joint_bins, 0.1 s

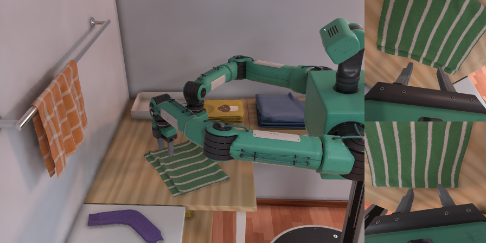R joints 85 39 -81 103 87 -97 21, 579 -172 895, 0 0 -100, 67 -74 0, 57. L joints 97 2 -100 59 101 -85 -82, 695 -54 898, 0 0 -100, -67 75 0, 58. Torso joints 532. Base. Camera 458 1233 1807, 11 -85 -51, -99 -9 -6

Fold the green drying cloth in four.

131 128 125 134 130 129 146 131 128 126 129 124 128 127 116 135 127 128 128 128
